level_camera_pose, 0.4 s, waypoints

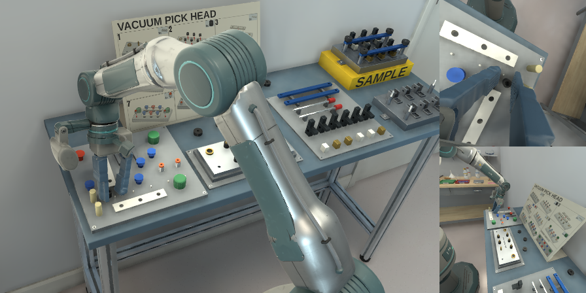R -173 807 690, 6 92 -38, -81 -18 -56, 24. Camera 824, 7 67 74, 99 -11 0
R457702422506592462419482444024

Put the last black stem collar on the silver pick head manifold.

R457702422506593463419483444011
